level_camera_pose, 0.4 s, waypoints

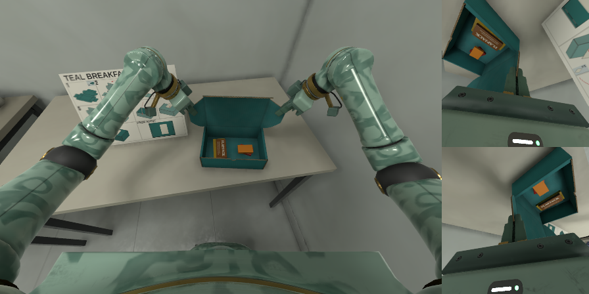R 211 355 408, -37 88 28, -50 7 -86, 2. L -101 359 415, 35 89 29, -56 -5 83, 2. Base. Head 0 54. Camera 551, 0 81 58, 100 0 0
R553589352463588528450507414002 L475590354535589529444495583002 B500500500 E500500

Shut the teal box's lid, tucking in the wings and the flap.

R550589349472588539425505434000 L478590351527589538421498561000
